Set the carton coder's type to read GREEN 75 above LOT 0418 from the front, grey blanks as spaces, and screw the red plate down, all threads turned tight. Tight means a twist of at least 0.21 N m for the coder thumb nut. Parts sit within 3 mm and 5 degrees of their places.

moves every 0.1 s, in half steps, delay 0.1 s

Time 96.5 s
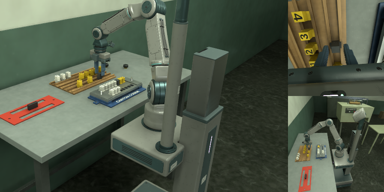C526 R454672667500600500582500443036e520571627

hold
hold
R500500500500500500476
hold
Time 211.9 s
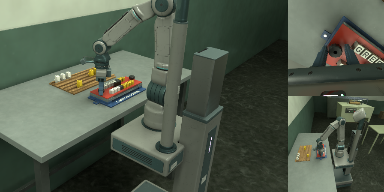C526 R464671605501600500489500599040e530557587

R499498502499394502500e508500514
R501500502498388501500
R500500500500386500500
R500500500500386500500
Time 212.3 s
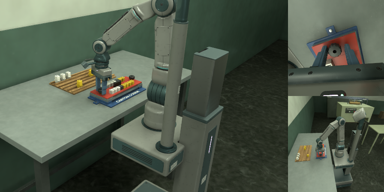C526 R464671605501600499428501569040e530557588

R502500501501386502500
R499500498500386500500
R501500498500386500500
R500500500498386501500e520532602
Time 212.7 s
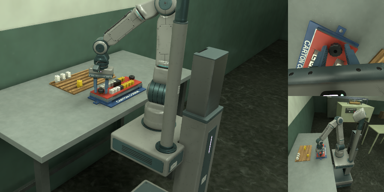C526 R464670605501600500400501495040e534559601

R502500499498386501500
R500500500498386501500
R499500498501386502500e507550597
R499500498501386502500
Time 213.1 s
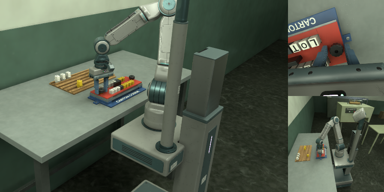C526 R464670605501600499434500425040e538566622

R502502499500386500500
R500502500500386500500
R500500500498386501500e492570581
R500500500498386501500
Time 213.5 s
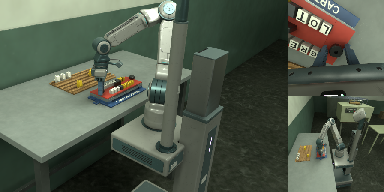C526 R464671605501600500509500400040e538578640

R500500500498386501500
R499500498501386502500e483570560
R502500499501386502500
R502500499499386502500
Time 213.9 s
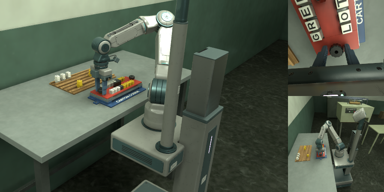C526 R464670605501600499578499438040e535593654

R500500500498386501500e477572545
R500500500500386500500
R500502500501386502500e470572535
R499500498499396502500
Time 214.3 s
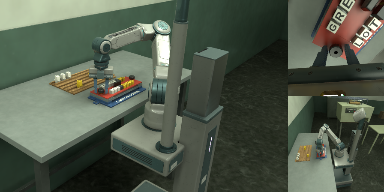C526 R464670606501600499599499513040e531607663

R500500500498436501500
R500500500500476500500
hold
R500500500500500500484
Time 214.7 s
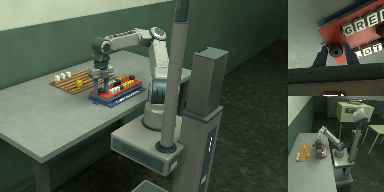C526 R464670605501600499581500558040e527616667

hold
hold
hold
R500500500500512500494
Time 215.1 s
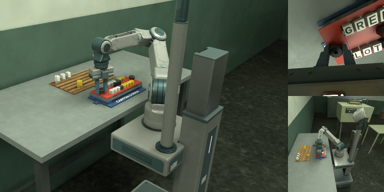C526 R464670605501600499581500558029e527616667

R500500500502552499500e512470489
R500500500501592498500
R500500500501614498500
R500500500501618498500e524426459
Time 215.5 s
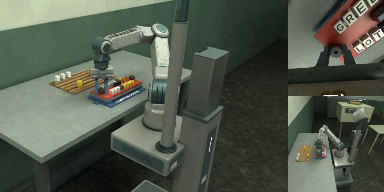C526 R464670605500600499598500519029e530610665

R500500500501620498500
R500500500501620496500e518426450
R500500500501620496500
R500500500501618496500
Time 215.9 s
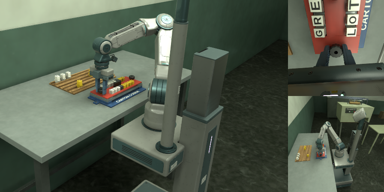C526 R464671605499600499580500439029e535595656

R501500502501618496500e510428433
R501500502501620496500
R501500502499620496500
R499500502499620496500e501438417
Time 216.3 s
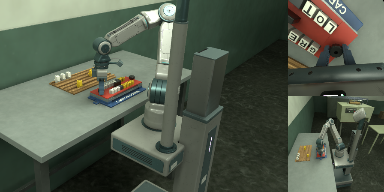C526 R464671605500600500508500400029e538580642

R499500502499618498500
R499498502499618498500
R499498502499620498500e490450405
R499498502501620498500
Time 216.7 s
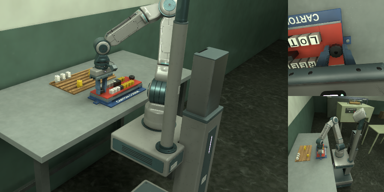C526 R464671605500600499432500427029e538568624

R499498502501618498500
R499498502501618498500e480468400
R499498504501620498500
R499498504501620498500
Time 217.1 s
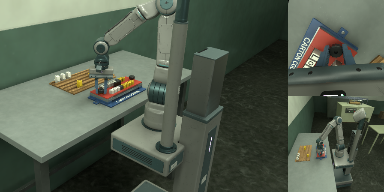C526 R464671605500600499400500502029e535560604

R499498504501618498500
R499498504501618498500
R499498504501618498500
R499498504501608498500
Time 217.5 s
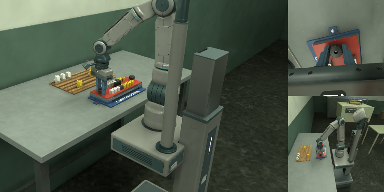C526 R464671605500600499435501576029e531557589

R499498504501568498500
R499498504499526498500
R499498504499504498500
hold
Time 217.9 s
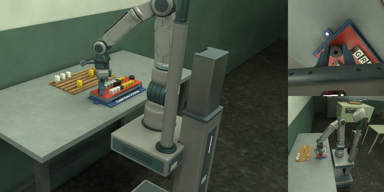C526 R464671605500600500470500596029e530557587

hold
R499500502500500500500
hold
hold
hold
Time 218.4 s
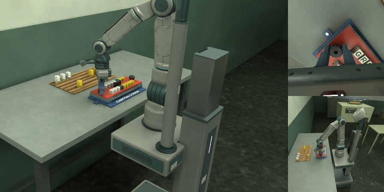C526 R464671605500600500472500596029e530557587

R499500502500498500511
hold
R502500499500492500500
R502498499499454498500
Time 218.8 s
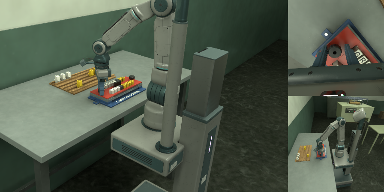C526 R464671605500600500471500596040e530557587

R501498502499412498500
R498498501500386500500e503500512
R499498498499380502500
R500498500498380501500
